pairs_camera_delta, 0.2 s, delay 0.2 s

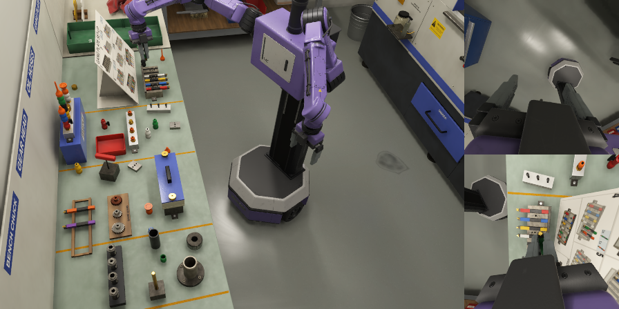R -407 -459 1868, 6 80 60, -88 32 -34, 11. L 263 -9 1472, -6 64 77, -62 -62 48, 94. Base. Camera 1351, 6 -64 -76

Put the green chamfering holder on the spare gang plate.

R: position x=+26 y=-23 z=+74 rotation rx=+3.8 ry=-37.2 rz=-44.6 grip=-11 | L: position x=+0 y=+0 z=+0 | base forward=+0 left=+0 turn_left=+0.0
